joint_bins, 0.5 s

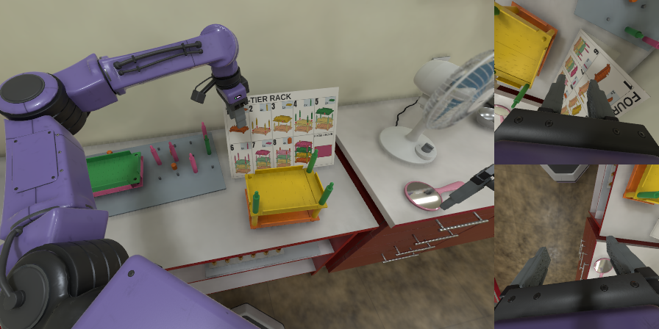R joints 154 56 51 117 89 112 -133, 401 -234 372, 0 0 -100, 56 83 0, 94. L joints 116 57 71 94 -45 -99 30, 555 284 284, 13 -10 -99, 58 81 -1, 38. Torso joints 831. Base. Head 27 51. Camera 118 34 691, 56 28 -78, 45 -89 0

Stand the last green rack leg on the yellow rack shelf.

128 128 128 127 128 128 128 255 103 134 129 76 124 136 40 103 128 128 128 128 128 128
